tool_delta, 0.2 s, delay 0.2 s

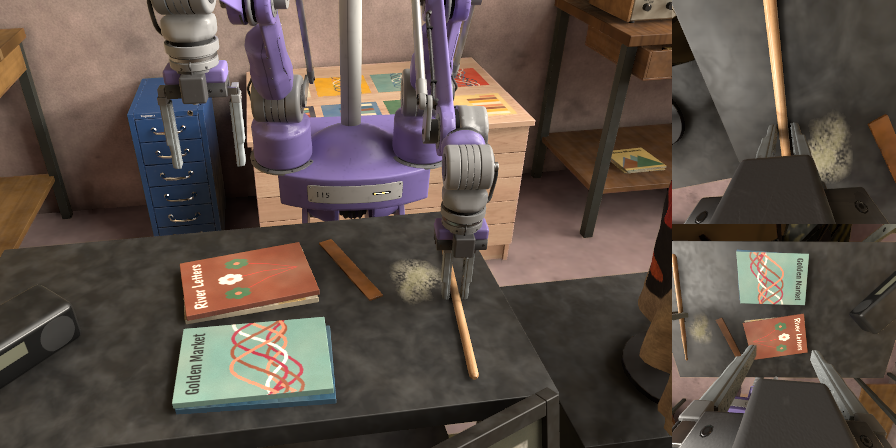R -195 398 810, 0 100 0, -100 0 -4, 80. L 187 673 833, 0 100 0, -100 0 2, 20. Camera 686, -1 54 84, 100 3 0

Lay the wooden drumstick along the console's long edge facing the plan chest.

L500500497500500500480
